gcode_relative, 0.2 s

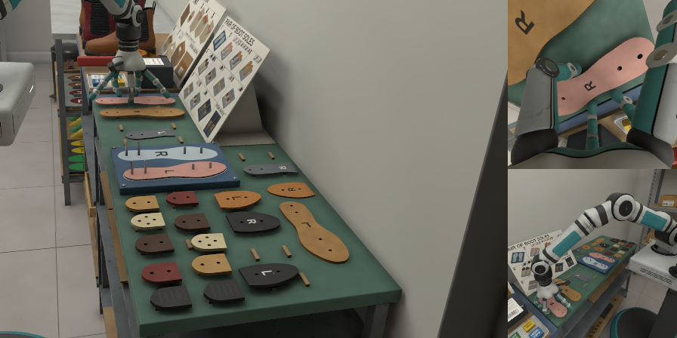R 377 592 20, 0 0 -100, -12 99 0, 65, tips 0 -41 146, 113 -37 129, 24 33 146, -24 33 147, -112 -36 129. Base. Camera 393 -1233 641, 19 89 -42, 98 -18 8

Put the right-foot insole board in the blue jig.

G91 G1 X0.0 Y0.0 Z0.0 A0.0 B0.0 C0.0 S44.7
M100 (thumb) 0.0 12.8 0.0
M100 (middle) -6.0 -8.6 -0.5
M100 (ring) 6.3 -8.2 0.2
